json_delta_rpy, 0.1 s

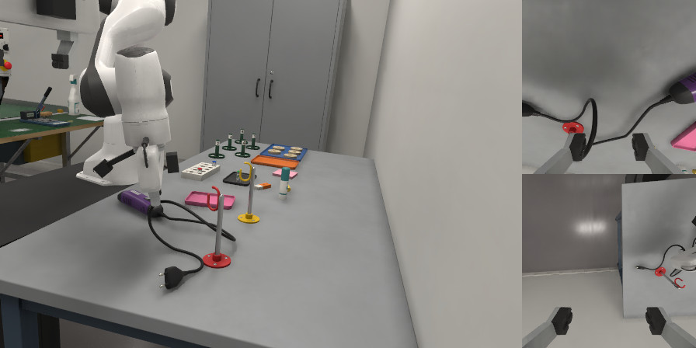R 508 -408 358, 0 0 -100, 0 100 0, 80. L 495 -109 103, 15 6 -99, -49 87 -2, 50. Camera 901 -771 369, -26 93 -26, 95 30 10

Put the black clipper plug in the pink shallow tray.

{"right": {"position": {"x": 0.0, "y": 0.1, "z": 0.0}}, "left": {"position": {"x": 10.6, "y": -11.2, "z": 5.7}, "rotation": {"roll": -1.6, "pitch": 0.4, "yaw": 3.6}}}
